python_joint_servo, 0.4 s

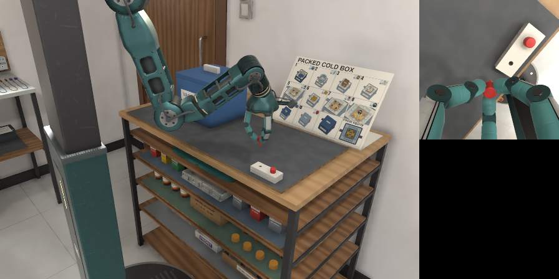R joints 35 9 118 28 -96 144, 412 -170 977, 0 -1 -100, -98 -21 0, 12, tips 0 -14 152, 13 8 152, -12 7 152. Torso joints 775. Base. Camera -265 -881 1438, 50 75 -44, 83 -56 0
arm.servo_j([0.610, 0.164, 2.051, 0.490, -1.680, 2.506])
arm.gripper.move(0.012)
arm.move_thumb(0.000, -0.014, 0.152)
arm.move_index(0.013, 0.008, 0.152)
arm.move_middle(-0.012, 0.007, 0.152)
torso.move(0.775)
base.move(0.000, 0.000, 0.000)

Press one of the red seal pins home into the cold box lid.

arm.servo_j([0.346, 0.271, 2.098, 0.429, -1.771, 2.672])
arm.gripper.move(0.000)
arm.move_thumb(0.000, 0.000, 0.145)
arm.move_index(-0.004, -0.001, 0.142)
arm.move_middle(0.005, -0.002, 0.142)
